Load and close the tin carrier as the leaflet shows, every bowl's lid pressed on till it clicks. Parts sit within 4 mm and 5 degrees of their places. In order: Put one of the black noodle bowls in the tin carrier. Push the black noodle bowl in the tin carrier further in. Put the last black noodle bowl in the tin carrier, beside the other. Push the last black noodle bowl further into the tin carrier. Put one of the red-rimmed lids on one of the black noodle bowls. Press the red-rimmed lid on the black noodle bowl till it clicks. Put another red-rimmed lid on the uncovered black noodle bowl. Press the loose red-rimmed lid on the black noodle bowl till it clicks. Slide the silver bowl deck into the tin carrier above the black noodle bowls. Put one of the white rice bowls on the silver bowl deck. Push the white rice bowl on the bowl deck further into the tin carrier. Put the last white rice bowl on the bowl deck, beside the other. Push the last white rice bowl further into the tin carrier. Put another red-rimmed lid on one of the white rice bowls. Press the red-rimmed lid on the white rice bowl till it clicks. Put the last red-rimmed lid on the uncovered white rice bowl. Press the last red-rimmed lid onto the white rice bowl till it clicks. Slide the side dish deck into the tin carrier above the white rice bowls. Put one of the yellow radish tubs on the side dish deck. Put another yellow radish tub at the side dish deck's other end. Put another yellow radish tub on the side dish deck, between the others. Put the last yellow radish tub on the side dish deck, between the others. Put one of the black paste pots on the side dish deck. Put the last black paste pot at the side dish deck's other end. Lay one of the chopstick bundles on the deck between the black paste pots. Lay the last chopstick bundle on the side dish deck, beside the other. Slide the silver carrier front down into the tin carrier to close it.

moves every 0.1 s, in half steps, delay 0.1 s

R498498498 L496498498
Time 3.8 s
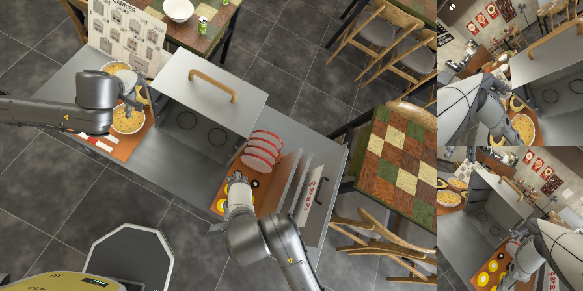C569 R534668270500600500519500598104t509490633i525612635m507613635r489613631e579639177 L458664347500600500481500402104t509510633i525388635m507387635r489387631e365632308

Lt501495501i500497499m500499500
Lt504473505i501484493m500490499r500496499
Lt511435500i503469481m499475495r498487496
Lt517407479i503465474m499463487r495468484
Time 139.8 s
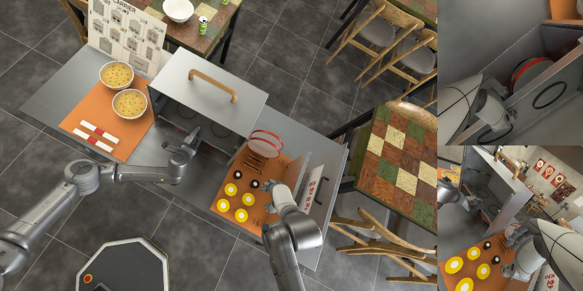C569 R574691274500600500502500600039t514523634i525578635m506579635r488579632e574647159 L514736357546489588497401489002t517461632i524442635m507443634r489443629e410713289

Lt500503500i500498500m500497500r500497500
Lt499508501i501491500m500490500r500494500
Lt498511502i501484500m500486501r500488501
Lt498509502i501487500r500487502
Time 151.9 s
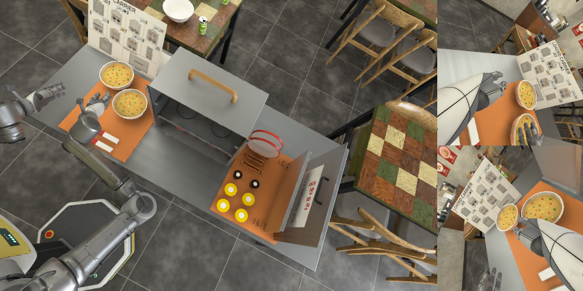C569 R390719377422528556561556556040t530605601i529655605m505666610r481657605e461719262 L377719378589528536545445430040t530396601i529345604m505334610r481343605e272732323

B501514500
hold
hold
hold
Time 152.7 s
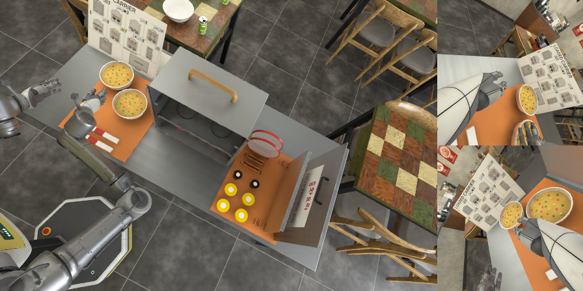C569 R386719380422528556561556556040t530605601i529655605m505666610r481657605e456719267 L374719382589528536545444430040t530396601i529345604m505334610r481343605e266732328

hold
R512498512 L512498512e522514502
R525498532 L525498532e548528499
R539498553 L539498551e580542499
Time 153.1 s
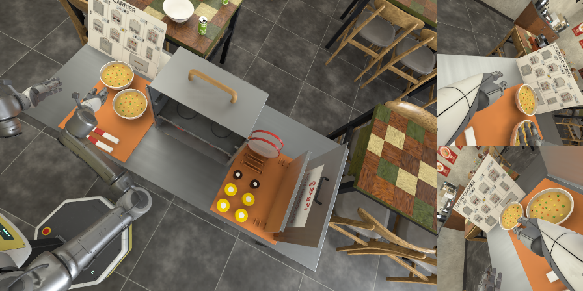C569 R387719382422528557561556556040t530605601i529655605m505666610r481657605e456718267 L375719383589528535545444430040t530396601i529345604m505334610r481343605e268733328

R551498565 L551496565e606548496
R557498573 L557498573e618544498
R561496575 L559498575e602518516
R561496577 L559498575e579494537
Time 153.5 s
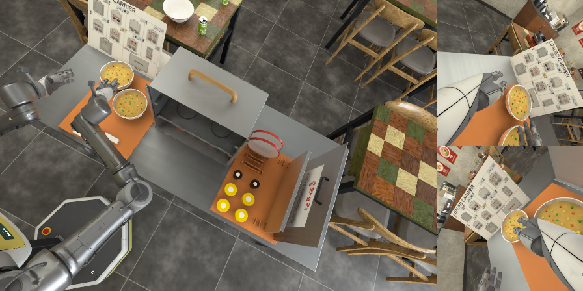C569 R398719396422527556560556557040t530605601i529655605m505666610r481657605e457711273 L386719398590528535545444430040t530396601i529345604m505334610r481343605e287741328

R559496577 L557496577e565480549
R557496575 L555496575e561476547
R557496569 L553496571e559474543
R547494555 L543496557e549476535
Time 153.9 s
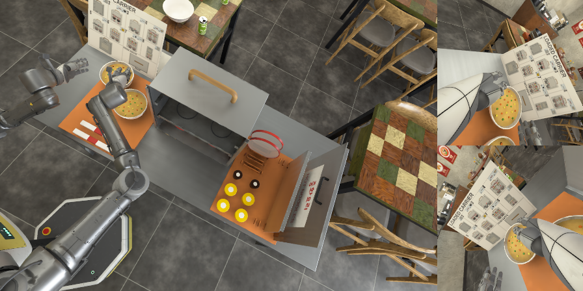C569 R409719413421527556560556557040t530605601i529655605m505666610r481657605e455701281 L398719414590528535545444430040t530396601i529345604m505334610r481343605e301738336

R535496537 L531496539e534482525
R516496518 L516496520
R508496506 L506496506
hold
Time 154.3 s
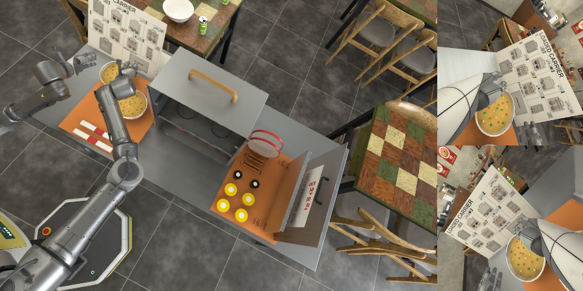C569 R415719420422527556560556557040t530605601i529655605m505666610r481657605e450693288 L403719422589528535545444430040t530396601i529345604m505334610r481343605e308735341

hold
L502498498
hold
hold
hold
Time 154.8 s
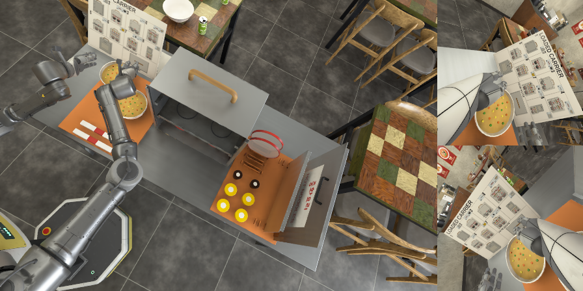C569 R416719421422528556561556556040t530605601i529655605m505666610r481657605e450693288 L403719422589528535545444430040t530396601i529345604m505334610r481343605e308735341

R498496496 L498496498
R498498496
R498498496
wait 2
R498510496 L502512496
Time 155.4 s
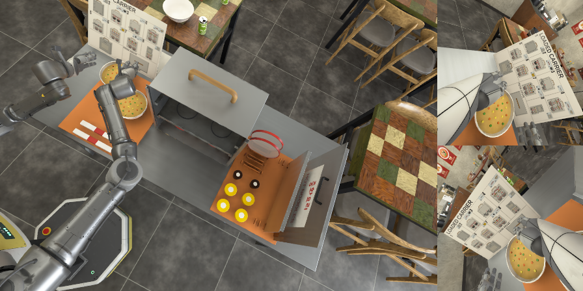C569 R415719421422528556561556556040t530605601i529655605m505666610r481657605e450693288 L403719422589528536545444430040t530396601i529345604m505334610r481343605e308735341

R494526496 L502528496
R492544496502502498500 L504544498
R494550498 L504552498
R496550496 L504552496e498512482
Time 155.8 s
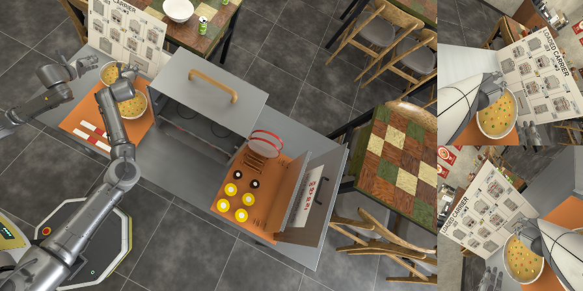C569 R414726421423528557562555556040t530605601i529655605m505666610r481657605e447696288 L404726422589528535545444430040t530396601i529345604m505334610r481343605e308737339

R496544496 L502544496
R496532496 L504532496
R490518496 L510520496
R484508496 L518506494
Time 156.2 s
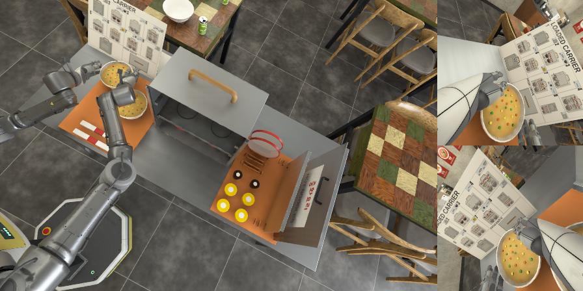C569 R413735421423528557562555556040t530605601i529655605m505666610r481657605e443699288 L405735422589528535545444430040t530396601i529345604m505334610r481343605e307739335

R478500498 L522498494
R478494498 L522494494
R482488498r500501498 L516490496
R486472496 L510474496m500501501
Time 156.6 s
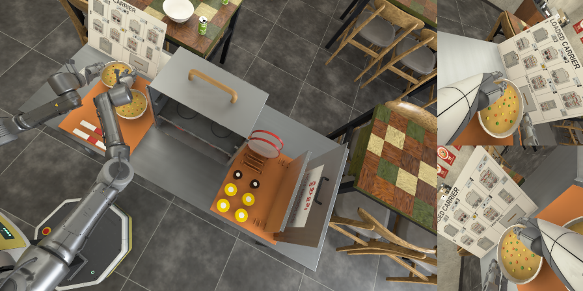C569 R410735422423528557562555556040t530605601i529655605m505667609r480659603e441701289 L408735422589528536545444430041t530396601i529345604m505333609r481342603e311740335

R488454496m500499501r501498502e510478508 L508454496r500503503e508484522
R492434494r501497504 L506434494m501503503r501504505e509478530
R492424494500498502500m500497504 L506424492m501503503e513474532
R496422488m500496505r502496504 L510422486m501503504
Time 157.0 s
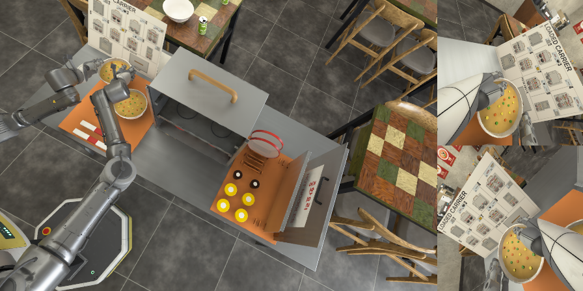C569 R410726422424529558563555555041t530605601i529655605m504668607r480659601e444698289 L409727422589529536546444431041t530396601i529345604m504333608r480341602e312737338

R500430474r502495506 L514428476r501505506
R509446448502498502500m500496504 L523446450m500503504
R517462424m500496505r502496505 L533462423502504498500m501504504r501506507e524506492
R524476402502498502500m500496504r502496505 L540476401m500504504e528514481
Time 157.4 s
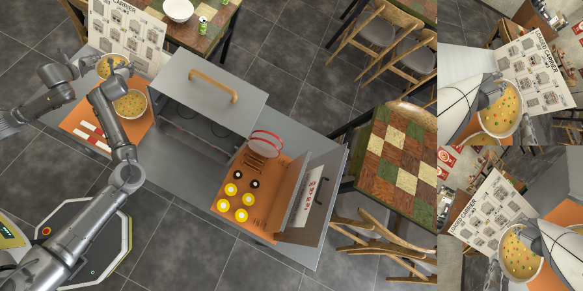C569 R412715415424529558563555554040t530605601i529655605m505666609r480658603e452695286 L411715415589529536546445431040t530396601i529345604m505333609r480342603e316735341

R526480394m500496505r502495506 L542482391500506498500e534518473
R528484389502498504500 L544484389r501505506e539520467
R528486391r502495506 L544486389m500503504r502505506e541518467
R528488391500498504500m499496504 L544486387r502506506e553524455
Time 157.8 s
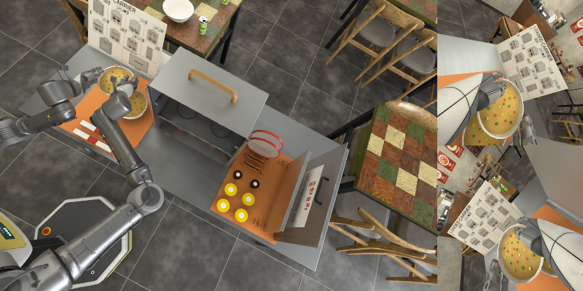C569 R420712394426529560565555553040t530605601i529655605m505666610r481657604e467703270 L418712394589529535546445430040t530396601i529345604m505335610r480342604e322738336

R526488392 L544486387502506498500m500503503r502506507e557524449
R526488390 L546486387e555518451
R526486390502496502500r502495506 L544486389500506496500e551512457
R528486389 L544486387m500502503e551508459
